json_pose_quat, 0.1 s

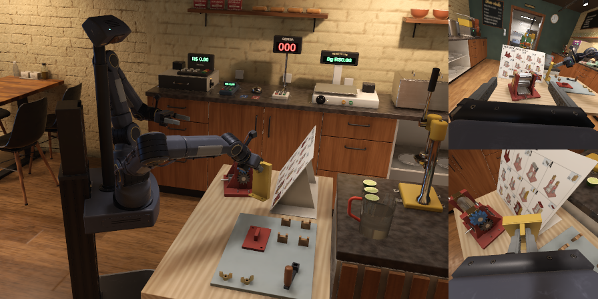R 542 -275 205, 65 40 -64, 53 -85 1, 10. L 326 203 266, 82 -57 -7, -56 -82 11, 110. Base. Camera -22 -1740 886, 26 90 -36, 96 -27 3
{"right": {"position": [0.542, -0.275, 0.205], "rotation": [0.112, -0.872, -0.249, -0.406], "gripper": 0.010}, "left": {"position": [0.326, 0.203, 0.266], "rotation": [0.242, 0.709, -0.181, 0.637], "gripper": 0.110}, "base": [0.000, 0.000, 0.000]}

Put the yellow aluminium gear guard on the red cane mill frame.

{"right": {"position": [0.541, -0.247, 0.201], "rotation": [0.146, -0.849, -0.320, -0.395], "gripper": 0.000}, "left": {"rotation": [0.242, 0.709, -0.180, 0.638]}}
